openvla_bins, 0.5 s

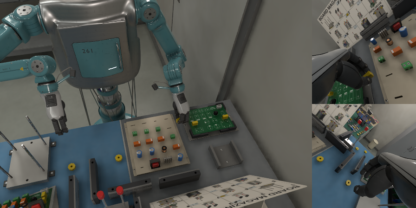R -334 75 845, -1 65 76, 24 74 -63, 34, tips 15 23 124, 21 71 125, 4 71 125. L 105 67 1045, -1 65 76, -49 -66 57, 8, tips 15 -36 124, 24 -59 125, 7 -58 125. Base. Camera 892, 1 -65 -76

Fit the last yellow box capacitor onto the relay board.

128 128 128 128 128 128 89 128 128 128 128 128 128 128 128 128 196 106 136 129 62 52 0 128 128 128 128 128 128 128 128 128 128 128 128
